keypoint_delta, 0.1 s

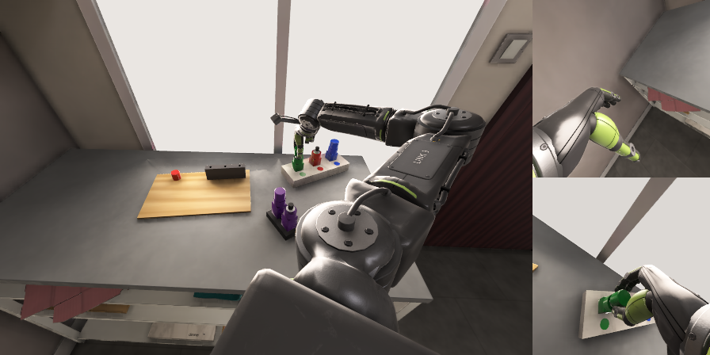R 119 451 659, 0 100 1, 6 -1 100, 24, tips 13 27 124, 24 65 125, 6 66 125, -10 43 56, -22 42 51. L -548 336 73, 0 100 0, 89 0 -46, 96, tips 15 12 123, 21 -106 124, 4 -106 125, -13 -107 122, -28 -104 102. Base. Head -63 41. Camera 567, 0 66 75, 100 0 0

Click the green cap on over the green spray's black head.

R502501501498499513496500483t503529489i498485495m500484493r500500500l500500500 L500500500 B500500500 E500500
